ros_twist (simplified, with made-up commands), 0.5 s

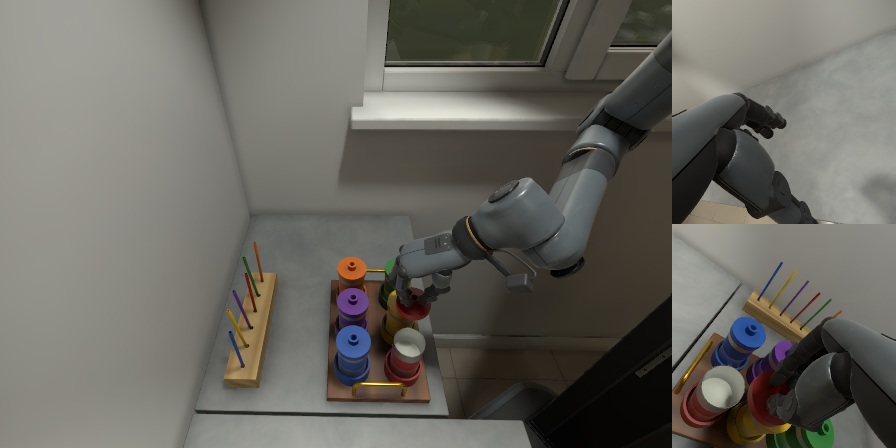R 381 -313 195, 1 -1 -100, 78 -62 2, 9, tips 17 32 123, 24 56 125, 6 57 125, -14 43 56. L 429 84 303, 0 0 -100, -100 0 0, 96, tips 17 13 122, 29 -106 123, 6 -107 125, -18 -107 121. Base. Camera 661 -81 686, -35 -64 -69, -87 49 -1

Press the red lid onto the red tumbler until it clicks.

right_twist: {linear: {x: 0.053, y: 0.072, z: -0.049}, angular: {x: 0.01, y: -0.01, z: 0.11}}
right_gripper: {position: 0.000}
right_thumb: {thumb_x: 0.001, thumb_y: -0.004, thumb_z: 0.001}
right_index: {index_x: 0.000, index_y: 0.001, index_z: 0.001}
right_middle: {middle_x: 0.000, middle_y: -0.001, middle_z: -0.001}
right_ring: {ring_x: 0.000, ring_y: 0.000, ring_z: 0.000}
left_twist: {linear: {x: 0.000, y: 0.000, z: 0.000}, angular: {x: 0.00, y: 0.00, z: 0.00}}
left_gripper: {position: 0.096}
left_thumb: {thumb_x: 0.000, thumb_y: 0.000, thumb_z: 0.000}
left_index: {index_x: 0.000, index_y: 0.000, index_z: 0.000}
left_middle: {middle_x: 0.000, middle_y: 0.000, middle_z: 0.000}
left_ring: {ring_x: 0.000, ring_y: 0.000, ring_z: 0.000}
cmd_vel: {linear: {x: 0.000, y: 0.000}, angular: {z: 0.000}}
